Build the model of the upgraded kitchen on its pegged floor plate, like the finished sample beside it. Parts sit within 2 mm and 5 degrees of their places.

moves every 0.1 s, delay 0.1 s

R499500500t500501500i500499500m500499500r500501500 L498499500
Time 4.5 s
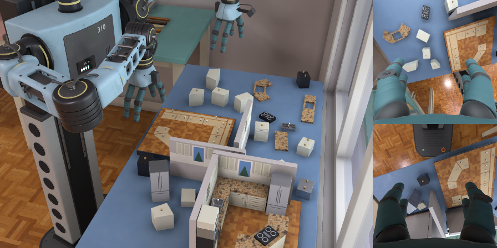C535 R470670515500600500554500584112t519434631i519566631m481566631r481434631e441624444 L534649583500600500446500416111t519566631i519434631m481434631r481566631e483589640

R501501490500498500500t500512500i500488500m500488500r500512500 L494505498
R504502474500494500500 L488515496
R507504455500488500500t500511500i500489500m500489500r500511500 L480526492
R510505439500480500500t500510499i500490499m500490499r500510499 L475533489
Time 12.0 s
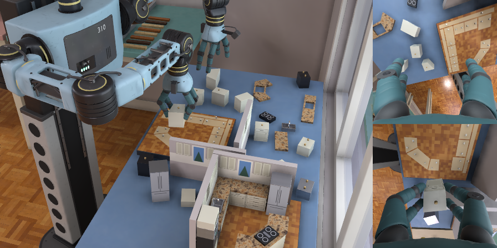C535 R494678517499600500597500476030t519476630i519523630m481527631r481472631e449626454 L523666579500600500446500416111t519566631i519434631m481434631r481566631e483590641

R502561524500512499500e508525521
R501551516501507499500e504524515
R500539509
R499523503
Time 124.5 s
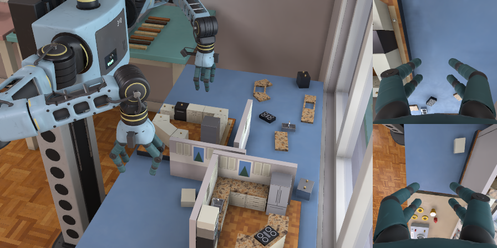C535 R472666445500600500599500488055t519464631i519536631m481536631r481464631e399623425 L517697593500600499529500596050t519533631i519467631m481467631r481533631e486632663

B537550500
B534545501
B530540501
B525533500
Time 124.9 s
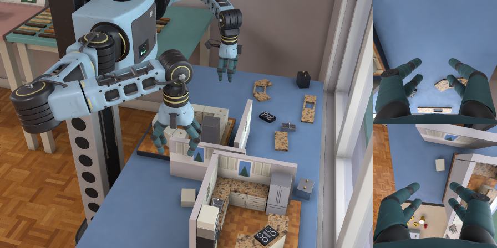C535 R496666464500600500599500488055t519464631i519536631m481536631r481464631e421623441 L541697612500600499529501596050t519533631i519467631m481467631r481533631e507632679

B520525500
B513517500
B506509500
hold
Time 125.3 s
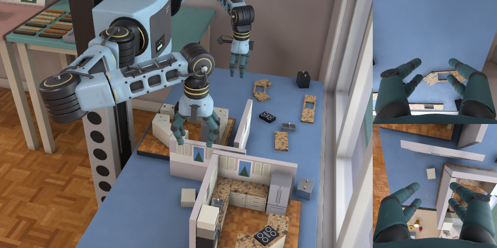C535 R506666471500600500599500488055t519464631i519536631m481536631r481464631e432622450 L551697619500600499529501596050t519533631i519467631m481467631r481533631e519632688

hold
hold
hold
hold
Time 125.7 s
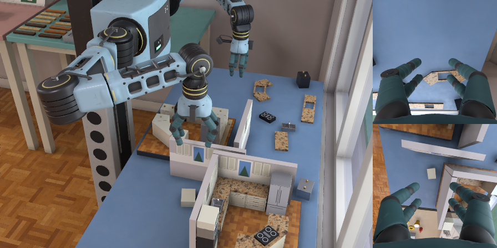C535 R505666470500600500599500488055t519464631i519536631m481536631r481464631e433622450 L550697618500600499529500596050t519533631i519467631m481467631r481533631e520632688

hold
hold
hold
hold
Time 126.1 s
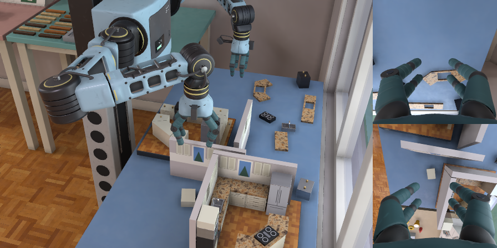C535 R506666471500600500599500488055t519464631i519536631m481536631r481464631e433623450 L551697619500600499529501596050t519533631i519467631m481467631r481533631e520632688

hold
L515499504500505500500
L532498507500511500500
L552497510500521500500
